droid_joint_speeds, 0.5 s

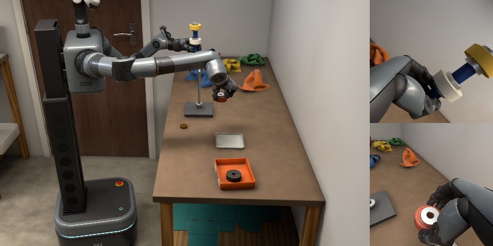R joints 80 86 -76 74 137 -63 -18, 630 -387 185, -15 38 -91, 91 40 1, 46, tips 17 16 123, 27 79 124, 6 79 125, -13 41 58. L joints 28 29 -13 117 -142 43 -84, 587 -21 289, 31 -95 -3, -95 -31 2, 17, tips 17 -31 123, 25 -64 124, 6 -65 124, -14 -43 56. Torso joints 610. Camera 188 -1934 934, 16 86 -48, 98 -18 0

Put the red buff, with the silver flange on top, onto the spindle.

[0.31, -0.08, 0.05, 0.30, 0.03, -0.23, 0.12, 0.67, 0.000, 0.000, 0.000, 0.000, 0.000, 0.000, 0.000, 0.000, 0.000, 0.000, 0.000, 0.000, 0.01, 0.00, 0.00, 0.00, 0.00, 0.02, 0.00, 0.97, 0.000, 0.000, 0.000, 0.000, 0.000, 0.000, 0.000, 0.000, 0.000, 0.000, 0.000, 0.000, 0.000]
